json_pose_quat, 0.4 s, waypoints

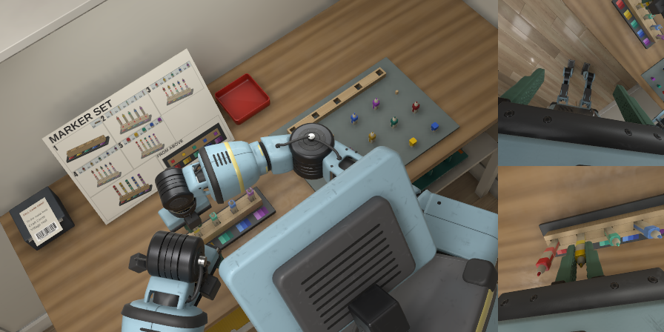R 622 -140 108, 1 0 -100, -49 -87 -1, 15. L 422 54 423, 0 0 -100, 0 -100 0, 110. Base. Camera 92 228 1481, 30 -36 -88, -89 -43 -13
{"right": {"position": [0.622, -0.140, 0.108], "rotation": [0.002, -0.967, 0.256, -0.005], "gripper": 0.015}, "left": {"position": [0.422, 0.054, 0.423], "rotation": [0.000, 1.000, 0.000, 0.002], "gripper": 0.110}, "base": [0.000, 0.000, 0.000]}

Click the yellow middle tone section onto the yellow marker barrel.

{"right": {"position": [0.623, -0.141, 0.114], "rotation": [0.000, -0.967, 0.256, 0.000], "gripper": 0.000}, "left": {"position": [0.423, 0.054, 0.423]}}
